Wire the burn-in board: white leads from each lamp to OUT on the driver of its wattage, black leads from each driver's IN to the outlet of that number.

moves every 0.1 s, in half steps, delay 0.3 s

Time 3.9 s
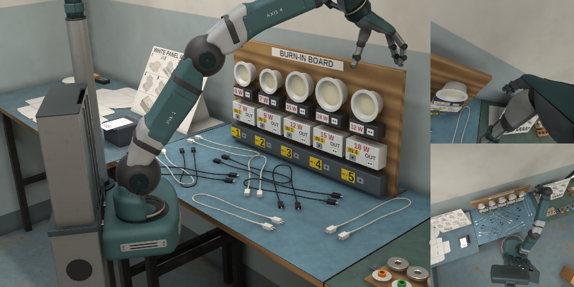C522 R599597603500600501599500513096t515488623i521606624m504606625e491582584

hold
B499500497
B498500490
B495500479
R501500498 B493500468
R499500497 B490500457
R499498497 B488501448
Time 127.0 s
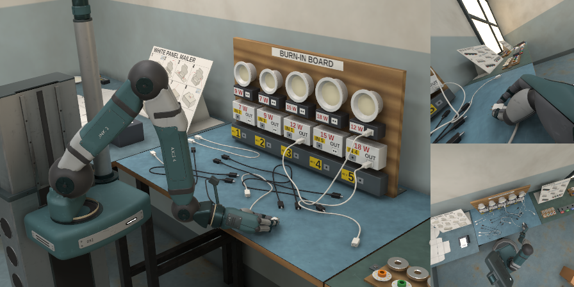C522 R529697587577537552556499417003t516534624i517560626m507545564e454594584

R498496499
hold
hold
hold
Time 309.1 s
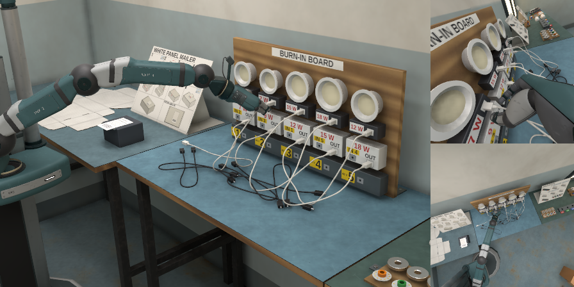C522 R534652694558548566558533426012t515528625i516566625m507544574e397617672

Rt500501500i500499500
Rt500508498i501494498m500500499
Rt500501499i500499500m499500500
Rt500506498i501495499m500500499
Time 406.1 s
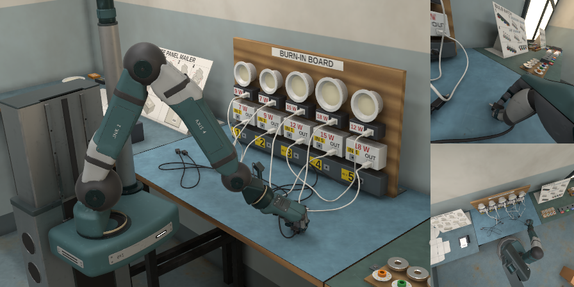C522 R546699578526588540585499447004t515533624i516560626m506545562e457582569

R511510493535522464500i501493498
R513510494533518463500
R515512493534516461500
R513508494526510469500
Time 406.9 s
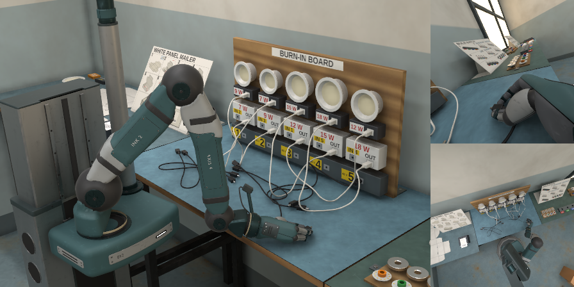C522 R550700576571541557563499422004t517533624i516559625m506545563e479596568

R500500500m500499503
Rt499508498i501492498
Rm500501500
R495484496i501491497m500501498
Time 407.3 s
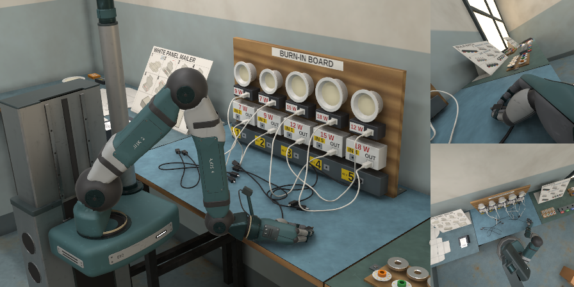C522 R551701576573537557562499422004t516533624i516559625m507544564e480597568

R488462491500502500500
R481444487500504500500m500500498
R480440484
R485454488
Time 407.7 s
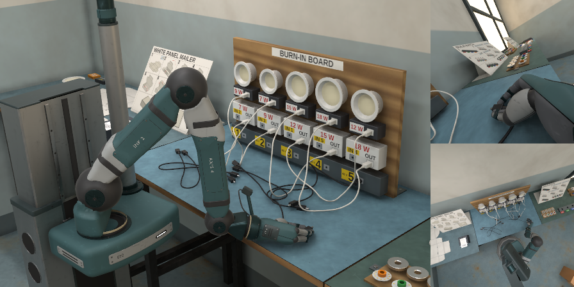C522 R551700576573537557562499421004t516533624i516559626m507545565e479596568

R493478495
R498494499500500500500
hold
hold
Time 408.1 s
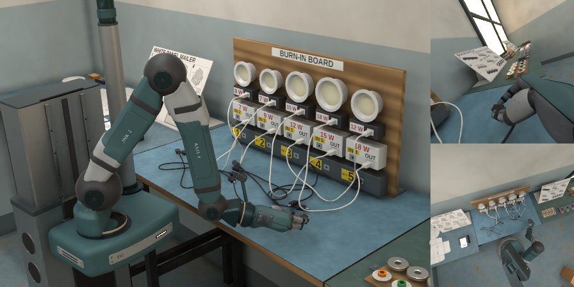C522 R547689573574537556560499420004t515532625i516559625m507545563e467587567

B496500500
B485500499
B470500498
B455500498
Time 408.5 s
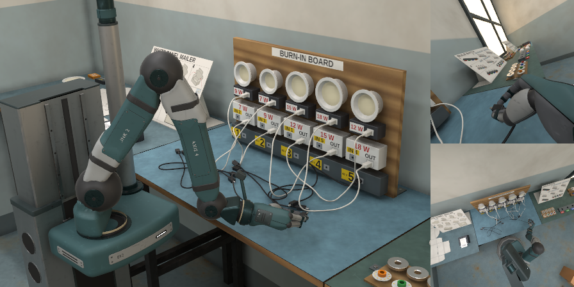C522 R547688573574537556560499420004t515532625i516559625m507545563e466587567

B445500497
B439500496
B438500496
B440500496
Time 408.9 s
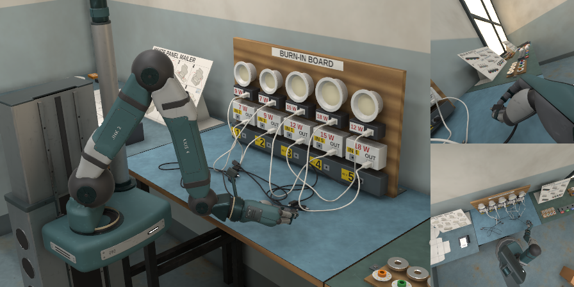C522 R541688578575537555560499420004t515532624i516559625m507545563e458587574

B447500496
B457500497
B471500499
B486500499
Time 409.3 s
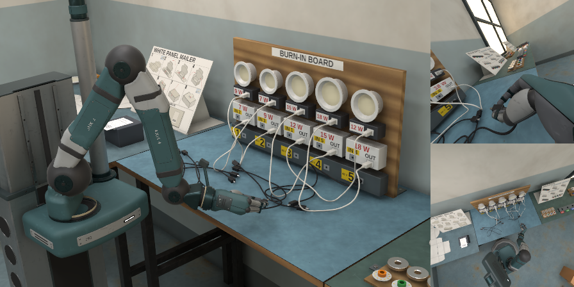C522 R521688596575537555559499419004t515532624i516559625m507545563e440587591

hold
hold
hold
Rt501510498
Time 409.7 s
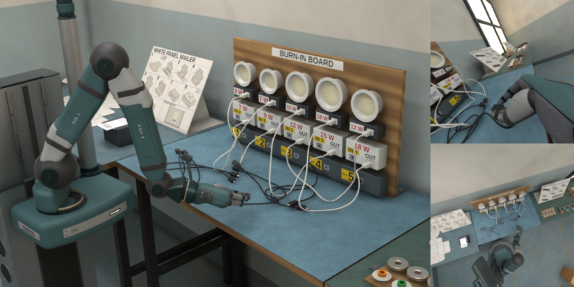C522 R511688604576537554558499419004t515532624i516559625m507545563e431587600

hold
hold
R500500500
hold
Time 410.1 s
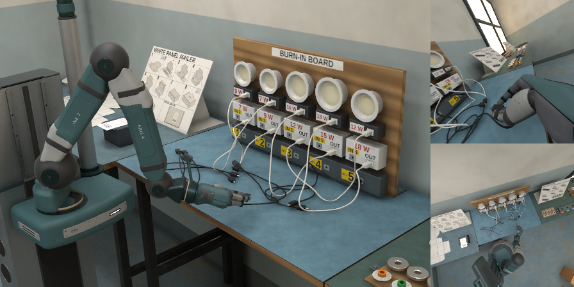C522 R512688604576537554558499419004t515532625i516559625m507545563e431587600

hold
R526458527506494507500
R554418556512490515500
R567394574515488518500t501510497
R570400577514490520500t502512496i502489496
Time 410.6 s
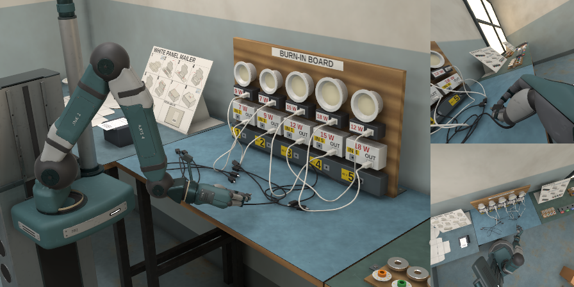C522 R512688604576537554558499419004t515533625i516559625m507545563e431587600

R573404578513490522500t502514496i502487496
R574408583512492524500t502515495i503485495
R577416586514492525500t502517494i503484494
R581424592514494525500t502518493i503482493
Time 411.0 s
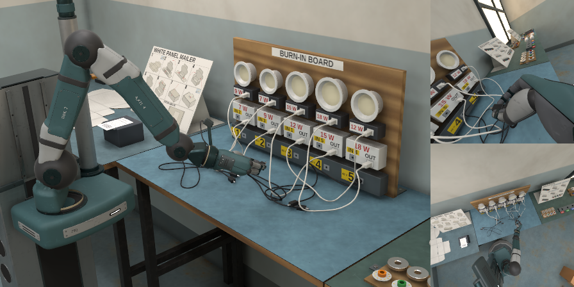C522 R524670617567540563563514424004t515533625i516559625m507545563e415579604

R584434595512496526500
R584448595511496528500
R581482587510498525500
R570518575508500520500
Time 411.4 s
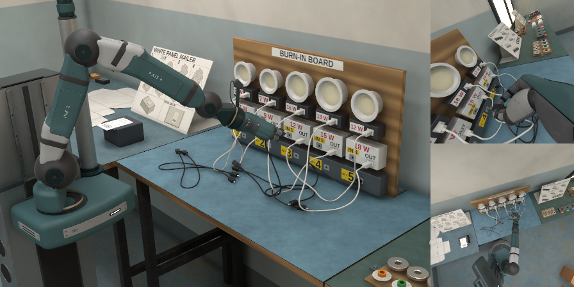C522 R540653635557544570563532429003t515534624i517559626m507545563e415579607

R544556548504500512500
R520582522
R506594507
R503596503t503512496i501487495
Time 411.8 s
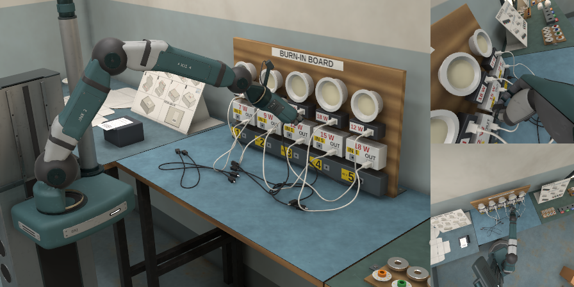C522 R557649655547549574557548433003t514534624i517559625m507545563e429587613

R504596501t502507498i500492497m500501499
R504594500t503508498
R509588493
R516578485500502500500t501509498
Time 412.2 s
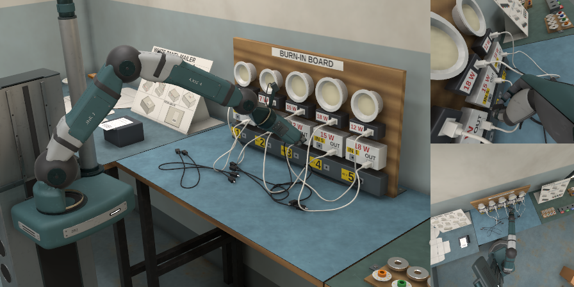C522 R558666657546549574556549433003t515534624i516559625m507545563e438593616

R528556472500506500500
R534536459500508500500
R538524456500508500500
R538522461500506500500
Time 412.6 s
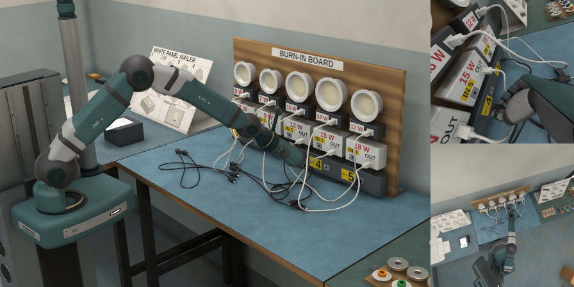C522 R561686655547549574556548432004t516533625i516559625m507546562e445600618

R535514481
R529506498
hold
R506500502
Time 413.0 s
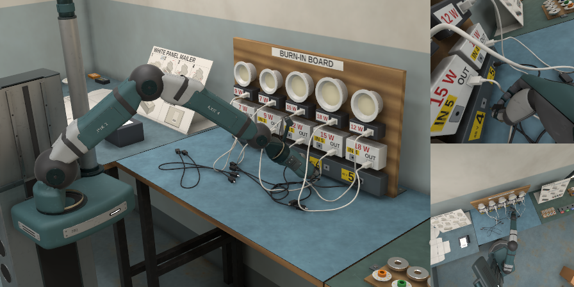C522 R569691648550549571552548430004t516533625i516559625m507546562e451606616

hold
hold
hold
hold
hold
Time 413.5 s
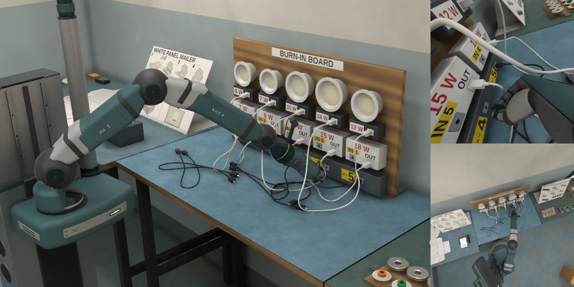C522 R572691648550549571552548430004t516533625i516559625m507546562e453609616

R503498503503502497500
R506496507504502495500
R506498507503502497500
R504498506
R503500503
R503500503
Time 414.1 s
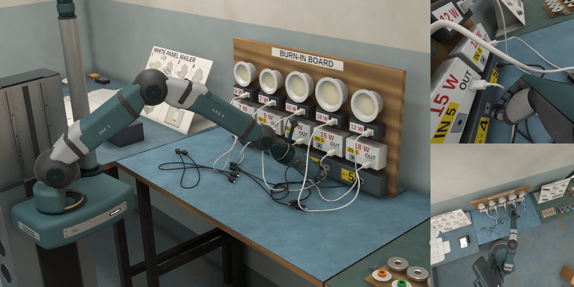C522 R573691649552547572553549430004t516533625i516559625m507546562e454609616

R505500504
hold
R502500505
R502500505500500500500
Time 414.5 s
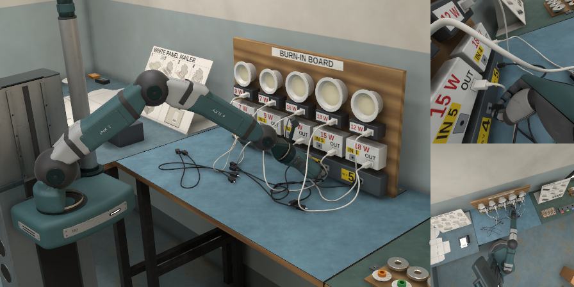C522 R573691650552546572552549430004t516533625i516559625m507546562e454610617

hold
hold
Rt500511497i502490497
Rt500512496i502489496
